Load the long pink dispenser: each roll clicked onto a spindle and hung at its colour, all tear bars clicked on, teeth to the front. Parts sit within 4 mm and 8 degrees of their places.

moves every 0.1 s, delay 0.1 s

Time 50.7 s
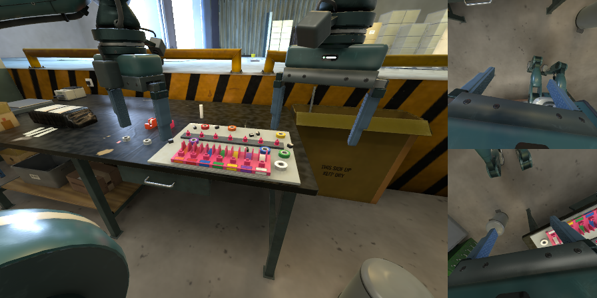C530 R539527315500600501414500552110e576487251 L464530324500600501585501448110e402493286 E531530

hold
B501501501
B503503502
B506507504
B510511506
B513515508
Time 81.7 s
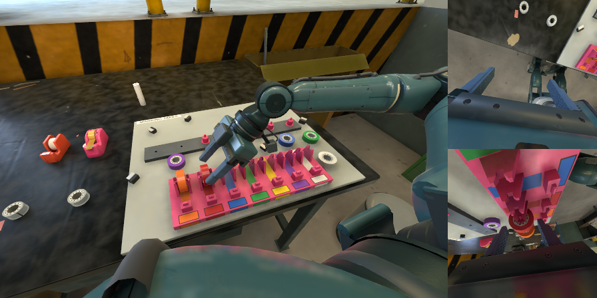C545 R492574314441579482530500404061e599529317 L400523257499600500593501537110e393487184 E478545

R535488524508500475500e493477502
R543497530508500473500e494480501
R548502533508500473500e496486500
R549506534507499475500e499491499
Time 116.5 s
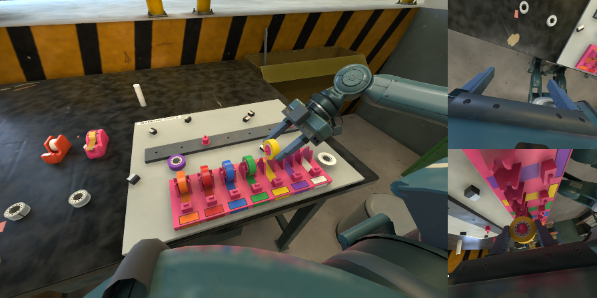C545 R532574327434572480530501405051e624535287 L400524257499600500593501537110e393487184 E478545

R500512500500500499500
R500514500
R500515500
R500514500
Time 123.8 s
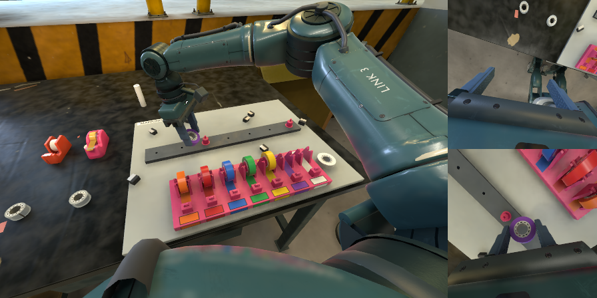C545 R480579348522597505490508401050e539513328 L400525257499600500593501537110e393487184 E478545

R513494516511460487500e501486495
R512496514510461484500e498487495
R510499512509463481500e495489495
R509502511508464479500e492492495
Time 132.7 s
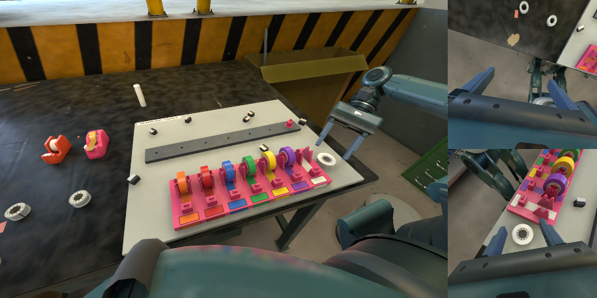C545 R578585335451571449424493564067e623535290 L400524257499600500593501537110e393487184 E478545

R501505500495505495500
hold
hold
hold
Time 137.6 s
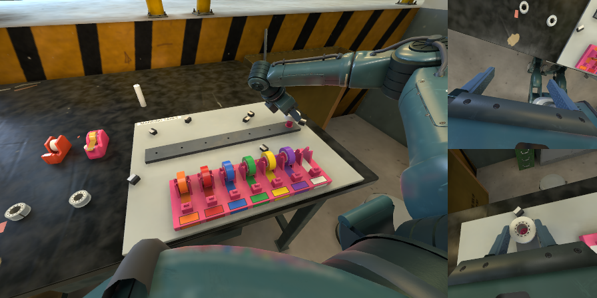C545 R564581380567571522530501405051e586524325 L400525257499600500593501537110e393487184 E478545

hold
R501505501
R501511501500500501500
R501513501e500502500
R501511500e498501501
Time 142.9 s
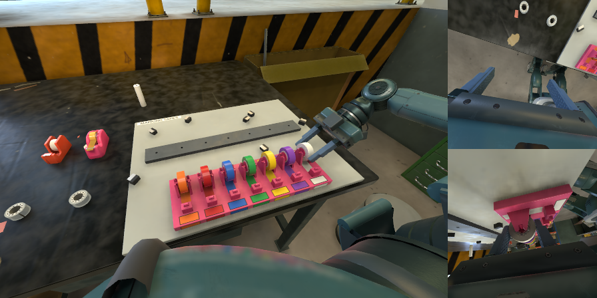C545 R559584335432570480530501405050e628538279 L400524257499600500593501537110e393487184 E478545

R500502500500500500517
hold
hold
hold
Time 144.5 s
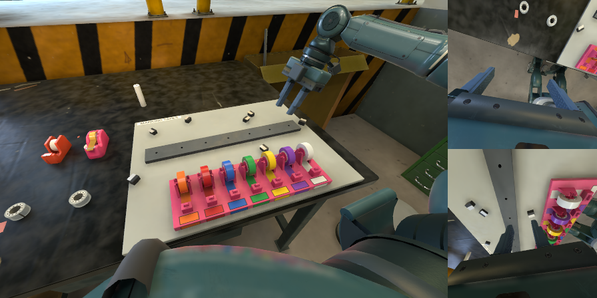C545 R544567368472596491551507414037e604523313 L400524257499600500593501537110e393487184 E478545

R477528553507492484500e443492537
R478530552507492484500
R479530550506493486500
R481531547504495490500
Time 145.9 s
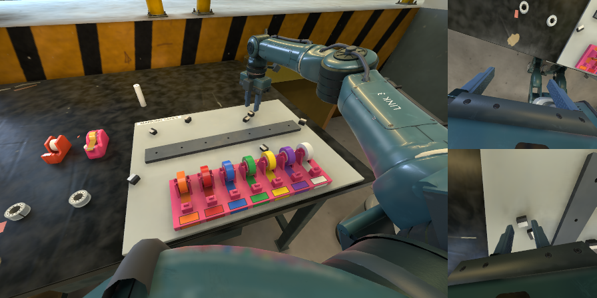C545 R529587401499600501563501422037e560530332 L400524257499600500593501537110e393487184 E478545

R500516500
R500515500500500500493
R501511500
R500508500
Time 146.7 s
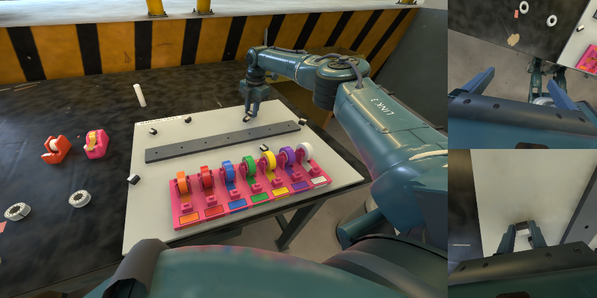C545 R529595401499600501563501422030e559533332 L400524257499600500593501537110e393487184 E478545

hold
hold
hold
hold
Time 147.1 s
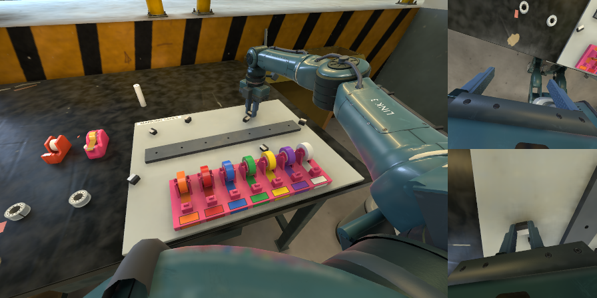C545 R529595401499600501563501422024e559533332 L400524257499600500593501537110e393487184 E478545

hold
R501495498500496500500
R503488493500491500500e514487498
R508480481500483500500
R513475468500476500500
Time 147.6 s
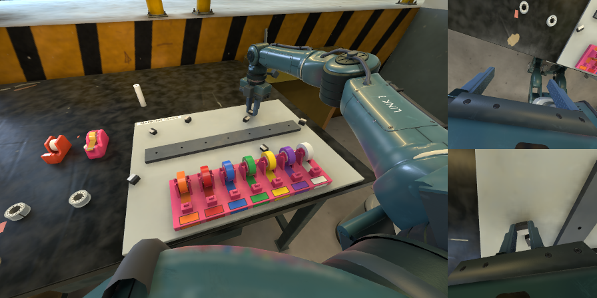C545 R530590398499600501572501431024e566529331 L400525257499600500593501537110e393487184 E478545

R519471456500472500500
R522470449499472500500
R524471444499473500500e556488472
R524472442499474500500e552490468
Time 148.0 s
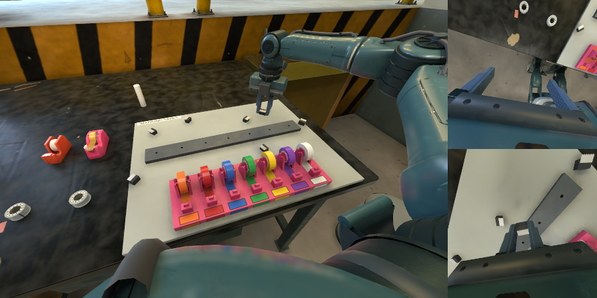C545 R541577374499600502595501469024e591522322 L400525257499600500593501537110e393487184 E478545

R525475440499475500500
R525477440498476500500
R526481439498475500500
R526484438499475500500
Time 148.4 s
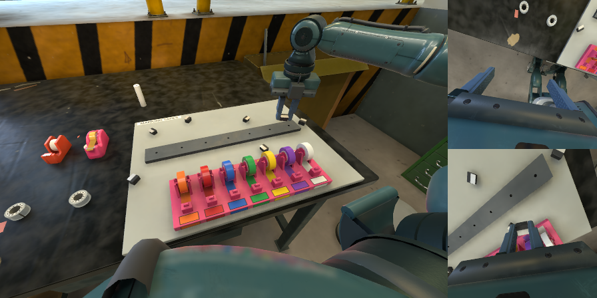C545 R550569353499600501600501499024e610523307 L400524257499600500593501537110e393487184 E478545

R527492438499476500500
R526501439499478499500
R522516447499485499500
R518529458
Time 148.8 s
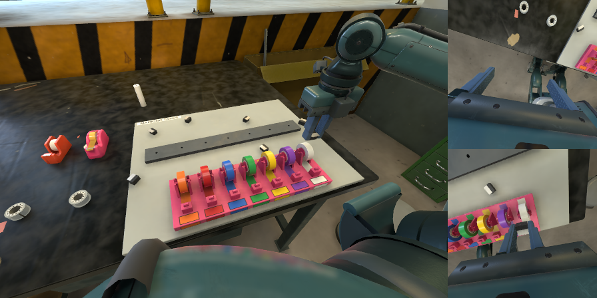C545 R560570328500600502596500529024e623533290 L400524257499600500593501537110e393487184 E478545

R511531475
R505525489499500500500
R501513497
hold
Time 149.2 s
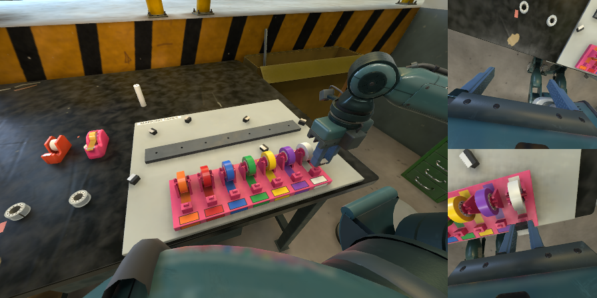C545 R563580321500600500595500530024e626537282 L400524257499600500593501537110e393487184 E478545

R500500500
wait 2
R501504501
R502507501
R502509500
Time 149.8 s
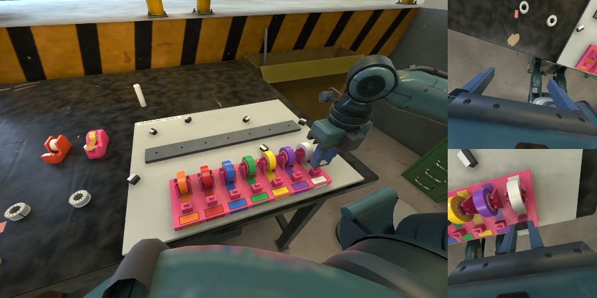C545 R563581322500600501595500530024e627538281 L400524257499600500593501537110e393487184 E478545

R501507500
R500507500
R500508500
R500509500
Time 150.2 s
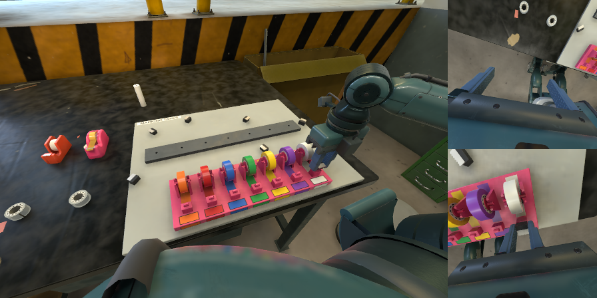C545 R564584322500600500595500530024e627538281 L400524257499600500593501537110e393487184 E478545

R500509500
R500510500
R500512500
R500513500
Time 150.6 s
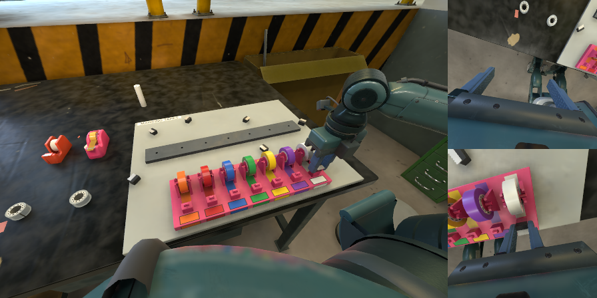C545 R564585322500600501595500530024e627538281 L400525257499600500593500537110e393488185 E478545

hold
hold
hold
R500505500
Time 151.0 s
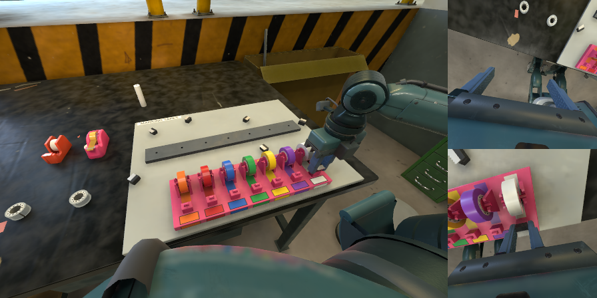C545 R564586322499600501595500530024e627538281 L400525257499600500593500537110e393488185 E478545

R500501500499500500510
R500500500499500500506
R500499500
hold
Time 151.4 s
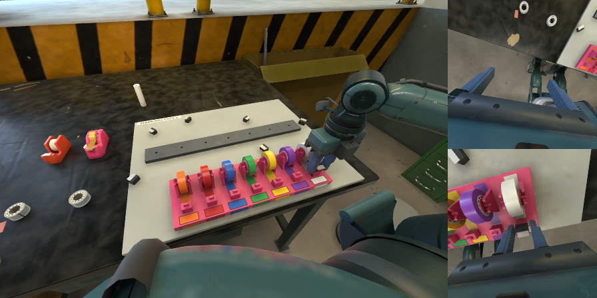C545 R564586321500600500595500530030e627538281 L400524257499600500593501537110e393487184 E478545

R500499500
R500498500
R500496500500500500470
hold
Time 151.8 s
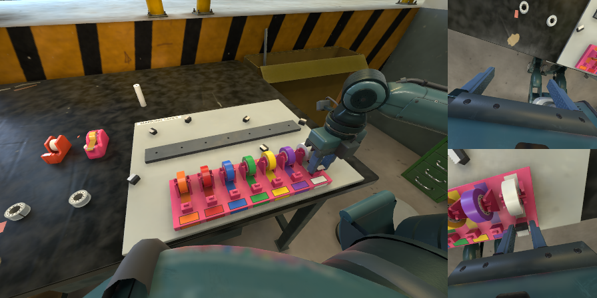C545 R564585321500600500595500530024e627538281 L400524257499600500593501537110e393487184 E478545

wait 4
R500501500
R500502500
R500500500
R500497500
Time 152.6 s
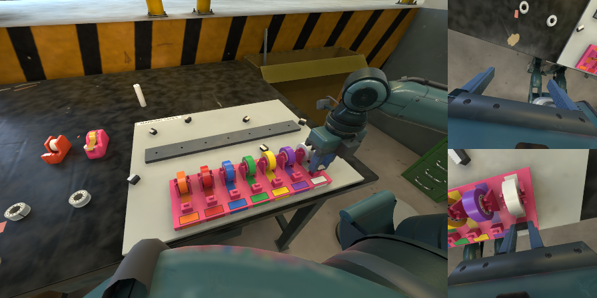C545 R564585322500600500595500530024e627538281 L400524257499600500593501537110e393487184 E478545

hold
hold
hold
R500495500
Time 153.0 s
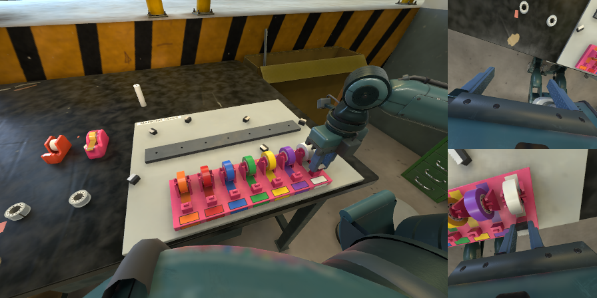C545 R564584321500600500595500530024e627538281 L400524257499600500593501537110e393487184 E478545

R500490500
R500489500
R500491500
R500495500
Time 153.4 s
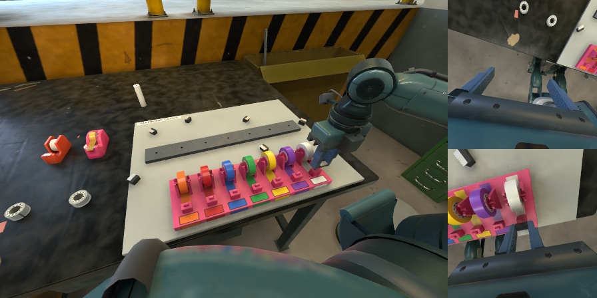C545 R564580321500600500595500530024e627537281 L400524257499600500593501537110e393487184 E478545

R500498500
hold
hold
R500505500
R500509500
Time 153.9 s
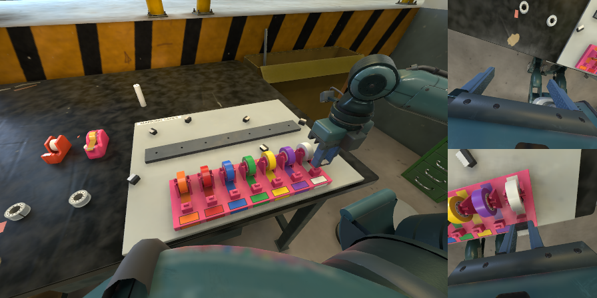C545 R564580322500600500595500530024e627537281 L400524257499600500593501537110e393487184 E478545

R500510500
R500508500
R500508500
R500508500
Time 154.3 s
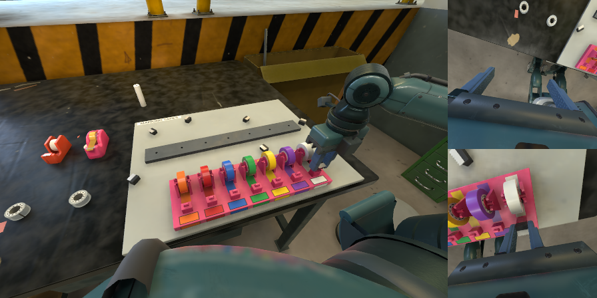C545 R564584321500600500595500530024e627538281 L400524257499600500593501537110e393487184 E478545

R500505500
hold
hold
hold
R500500500500500500513
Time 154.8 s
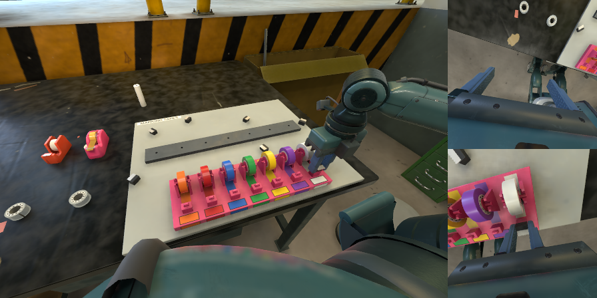C545 R564585321500600500595500530024e627538281 L400524257499600500593501537110e393487184 E478545

hold
hold
hold
R500499500
R500495500
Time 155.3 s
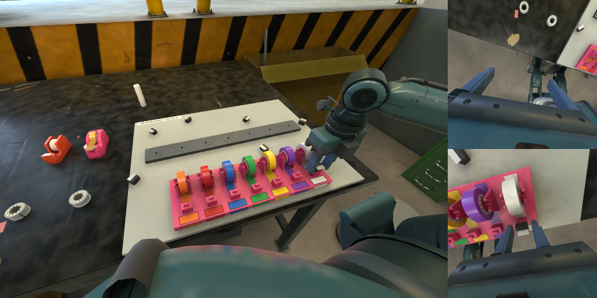C545 R564585321500600500595500530037e627538281 L400524257499600500593501537110e393487184 E478545

R500490500
R500488501
R500489500
R500493500
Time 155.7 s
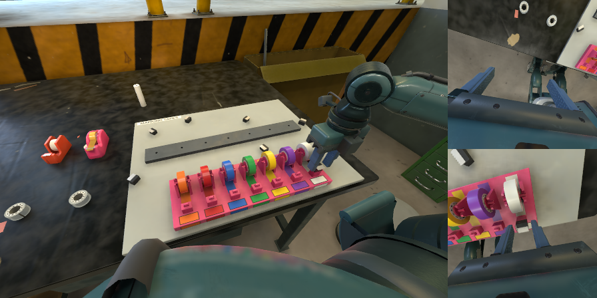C545 R564581321500600500595500530037e627537281 L400524257499600500593501537110e393487184 E478545

R500498500
hold
R500501500500500500463
hold
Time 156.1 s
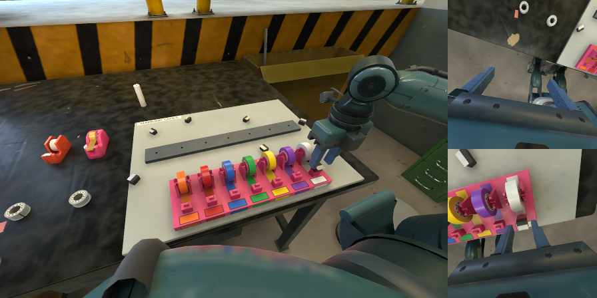C545 R564580321500600500595500530035e627537281 L400524257499600500593501537110e393487184 E478545

hold
hold
hold
hold
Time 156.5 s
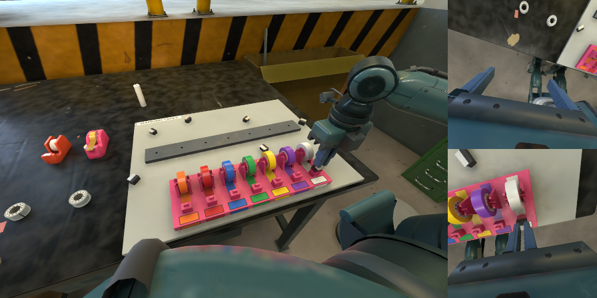C545 R564580321500600500595500530000e627537281 L400524257499600500593501537110e393487184 E478545

hold
hold
R500501500
R500505500
R500510500
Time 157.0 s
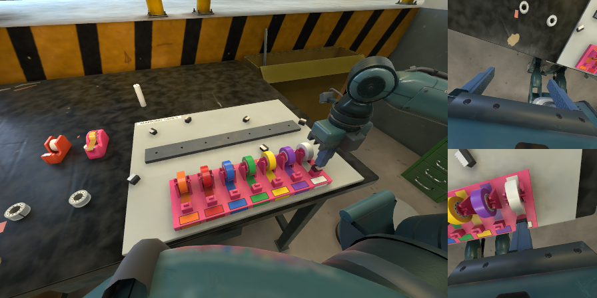C545 R564581321500600500595500530000e627537281 L400524257499600500593501537110e393487184 E478545

R500512500
R500514500
hold
hold
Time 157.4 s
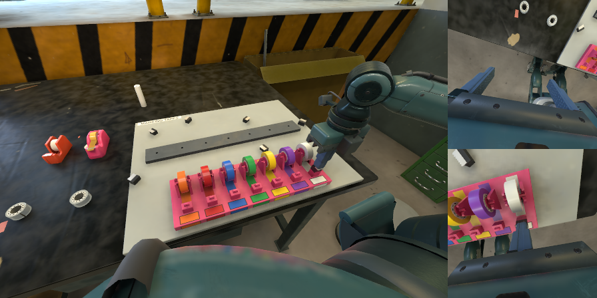C545 R564582322500600501595500530000e627537281 L400525257499600501593500537110e393488185 E478545

R500509500
R500503500
R500498500
R500495500
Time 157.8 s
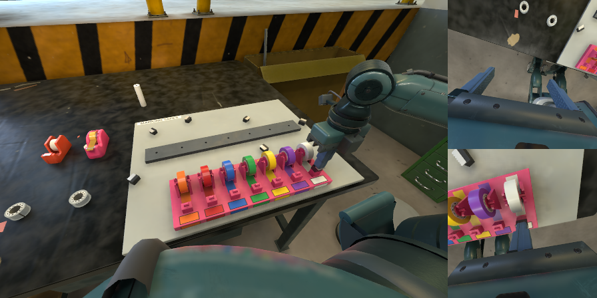C545 R564581321500600500595500530000e627537281 L400524257499600500593501537110e393487184 E478545

R500494500
hold
hold
hold
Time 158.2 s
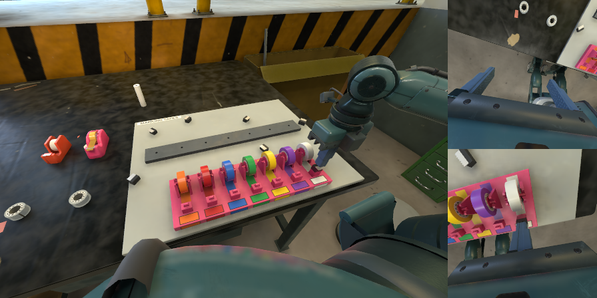C545 R564580321500600500595500530000e627537281 L400524257499600500593501537110e393487184 E478545

R500500500500500500537
hold
hold
hold
hold
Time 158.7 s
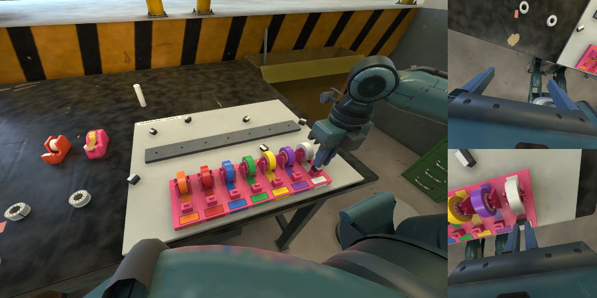C545 R564580321500600500595500530020e627537281 L400524257499600500593501537110e393487184 E478545

hold
hold
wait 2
R500501500
R500504500
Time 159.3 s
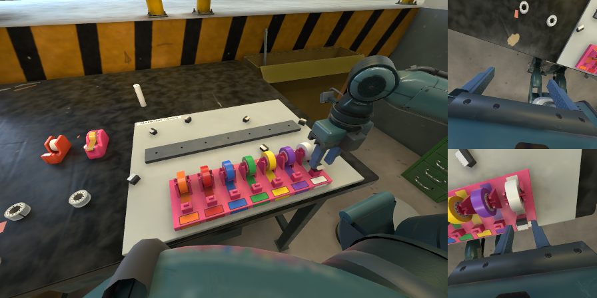C545 R564580321500600500595500530037e627537281 L400524257499600500593501537110e393487184 E478545

R500510500
R500511500500500500493
R500509500
R500505500
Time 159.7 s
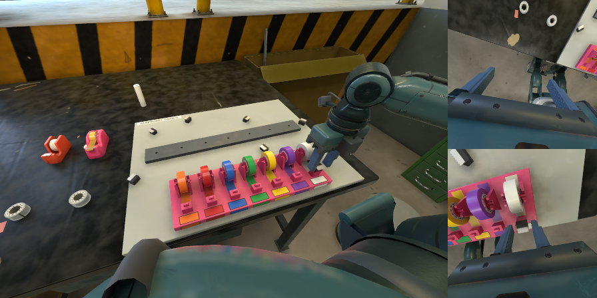C545 R564584321500600500595500530031e627537281 L400524257499600500593501537110e393487184 E478545

hold
hold
R500500500500500500470
hold
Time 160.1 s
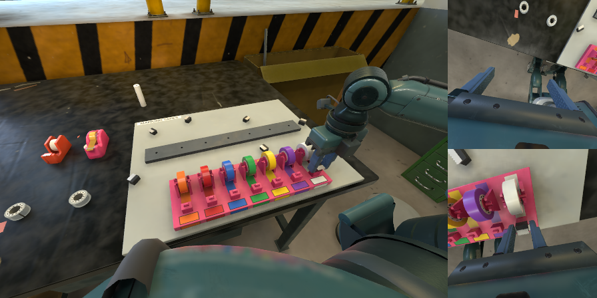C545 R564585321500600500595500530026e627537281 L400524257499600500593501537110e393487184 E478545

R500501500
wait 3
R500502500
hold
R500500500
R500498500
hold
hold
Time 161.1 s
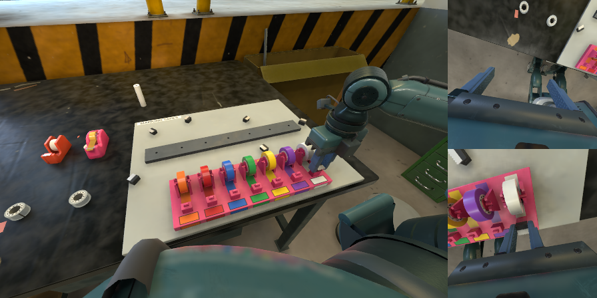C545 R564584321500600500595500530024e627537281 L400524257499600500593501537110e393487184 E478545

R500499500
hold
R500499500
R500494500
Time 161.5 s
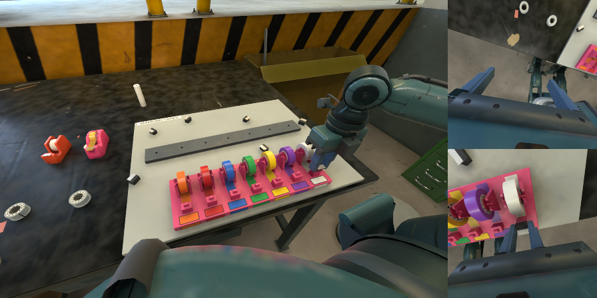C545 R564584321500600500595500530024e627537281 L400524257499600500593501537110e393487184 E478545

R500490500
R500489500
R500491500
hold
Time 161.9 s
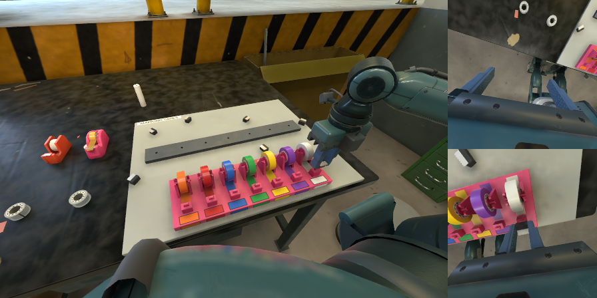C545 R564580321500600500595500530024e627537281 L400524257499600500593501537110e393487184 E478545

hold
hold
R500504500
R500508500499500500500
R500509500
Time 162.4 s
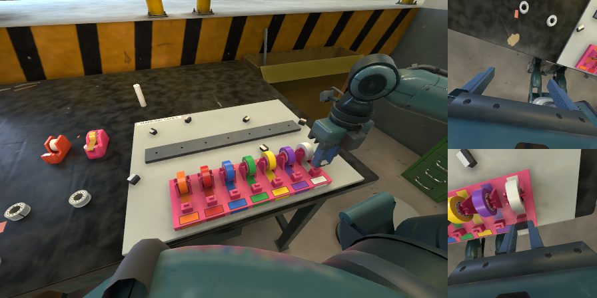C545 R564581321500600500595500530024e627537281 L400524257499600500593501537110e393487184 E478545

R500508500
R500508500
R500508500
hold
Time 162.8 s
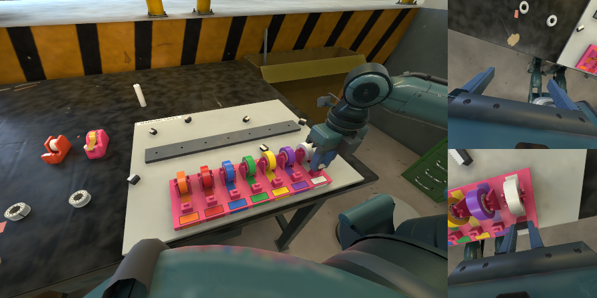C545 R564584321500600499595500530024e627537281 L400524257499600500593501537110e393487184 E478545

R500502500
hold
hold
R500501500
R500500500500500500513
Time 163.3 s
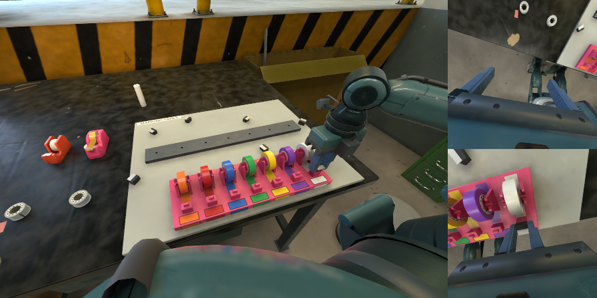C545 R564585322500600500595500530024e627537281 L400524257499600500593501537110e393487184 E478545

hold
hold
hold
R500499500
R500496500
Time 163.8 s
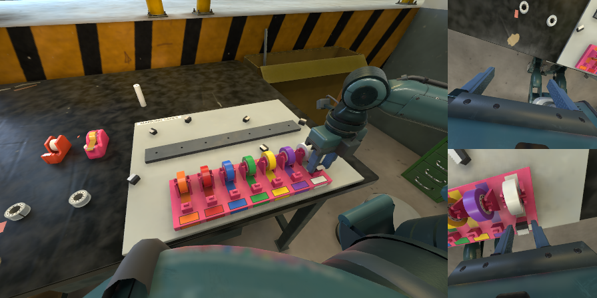C545 R564585321500600500595500530037e627537281 L400524257499600500593501537110e393487184 E478545

R500492500
R500490500
R500490500
hold
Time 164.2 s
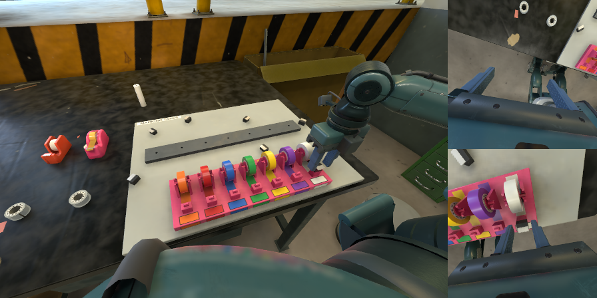C545 R564581321500600500595500530037e627537281 L400524257499600500593501537110e393487184 E478545

R500498500
hold
R500500500500500500463
hold
hold
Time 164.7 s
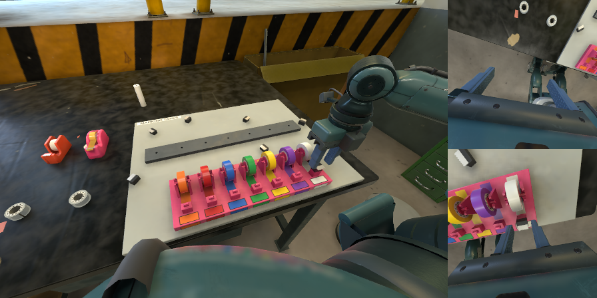C545 R564580321500600500595500530032e627537281 L400524257499600500593501537110e393487184 E478545

hold
hold
hold
hold
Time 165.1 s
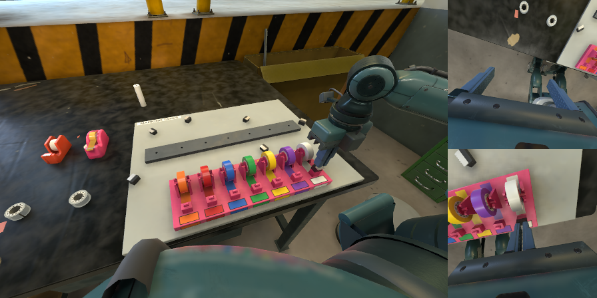C545 R564580321500600500595500530000e627537281 L400524257499600500593501537110e393487184 E478545

hold
hold
R500501500
R500503500
R500508500
